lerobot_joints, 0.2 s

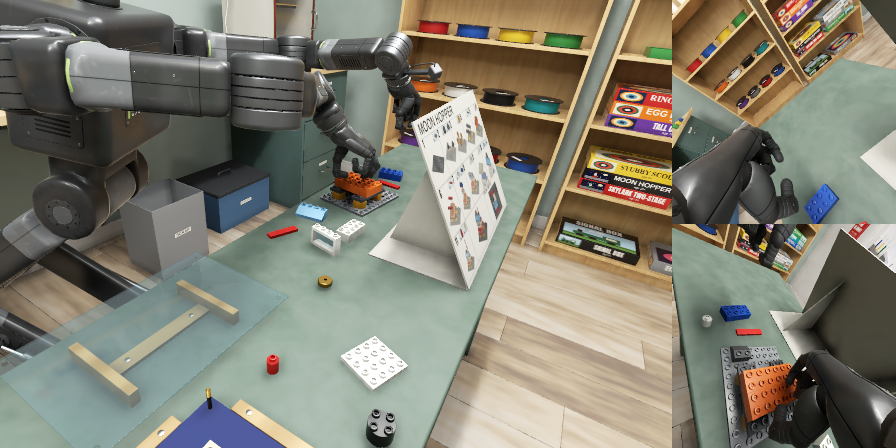R joints 100 6 -100 92 53 -75 87, 537 97 818, 1 0 -100, 99 13 1, 17, tips 17 25 107, 17 69 107, 6 43 70, -10 41 62, -21 40 56. L joints 96 32 -79 70 47 -99 89, 672 299 894, 0 0 -100, -55 -84 0, 14, tips 17 -27 106, 17 -67 108, 6 -43 75, -10 -40 66, -22 -39 59. Torso joints 189. Base. Camera 491 -761 1173, 1 87 -49, 100 3 8
{"right_j1.pos": 100.1, "right_j2.pos": 5.7, "right_j3.pos": -99.8, "right_j4.pos": 91.6, "right_j5.pos": 52.5, "right_j6.pos": -74.9, "right_j7.pos": 87.1, "right_grip.pos": 17, "right_thumb_x.pos": 17.0, "right_thumb_y.pos": 24.9, "right_thumb_z.pos": 106.5, "right_index_x.pos": 17.0, "right_index_y.pos": 69.3, "right_index_z.pos": 107.4, "right_middle_x.pos": 6.1, "right_middle_y.pos": 43.4, "right_middle_z.pos": 70.1, "right_ring_x.pos": -10.0, "right_ring_y.pos": 40.6, "right_ring_z.pos": 62.0, "right_little_x.pos": -21.1, "right_little_y.pos": 39.6, "right_little_z.pos": 56.2, "left_j1.pos": 96.5, "left_j2.pos": 31.6, "left_j3.pos": -79.3, "left_j4.pos": 70.0, "left_j5.pos": 46.7, "left_j6.pos": -99.3, "left_j7.pos": 88.7, "left_grip.pos": 14, "left_thumb_x.pos": 16.9, "left_thumb_y.pos": -26.7, "left_thumb_z.pos": 106.1, "left_index_x.pos": 17.4, "left_index_y.pos": -67.2, "left_index_z.pos": 108.0, "left_middle_x.pos": 6.4, "left_middle_y.pos": -43.3, "left_middle_z.pos": 74.5, "left_ring_x.pos": -10.1, "left_ring_y.pos": -39.9, "left_ring_z.pos": 65.8, "left_little_x.pos": -21.6, "left_little_y.pos": -39.0, "left_little_z.pos": 59.3, "t1.pos": 189.4, "forward.pos": 0.0, "left.pos": 0.0, "turn_left.pos": 0.0}

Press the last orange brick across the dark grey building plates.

{"right_j1.pos": 100.1, "right_j2.pos": 5.2, "right_j3.pos": -99.6, "right_j4.pos": 92.0, "right_j5.pos": 52.6, "right_j6.pos": -75.6, "right_j7.pos": 87.6, "right_grip.pos": 14, "right_thumb_x.pos": 17.5, "right_thumb_y.pos": 28.6, "right_thumb_z.pos": 106.3, "right_index_x.pos": 16.4, "right_index_y.pos": 69.5, "right_index_z.pos": 107.7, "right_middle_x.pos": 6.1, "right_middle_y.pos": 43.7, "right_middle_z.pos": 74.7, "right_ring_x.pos": -10.2, "right_ring_y.pos": 40.3, "right_ring_z.pos": 66.3, "right_little_x.pos": -20.6, "right_little_y.pos": 39.1, "right_little_z.pos": 59.5, "left_j1.pos": 96.3, "left_j2.pos": 31.5, "left_j3.pos": -79.4, "left_j4.pos": 69.8, "left_j5.pos": 46.6, "left_j6.pos": -99.2, "left_j7.pos": 88.7, "left_grip.pos": 14, "left_thumb_x.pos": 16.9, "left_thumb_y.pos": -26.6, "left_thumb_z.pos": 106.1, "left_index_x.pos": 17.4, "left_index_y.pos": -67.1, "left_index_z.pos": 108.0, "left_middle_x.pos": 6.5, "left_middle_y.pos": -43.4, "left_middle_z.pos": 73.8, "left_ring_x.pos": -10.1, "left_ring_y.pos": -39.9, "left_ring_z.pos": 65.9, "left_little_x.pos": -21.5, "left_little_y.pos": -39.4, "left_little_z.pos": 59.4, "t1.pos": 189.5, "forward.pos": 0.1, "left.pos": 0.0, "turn_left.pos": 0.0}
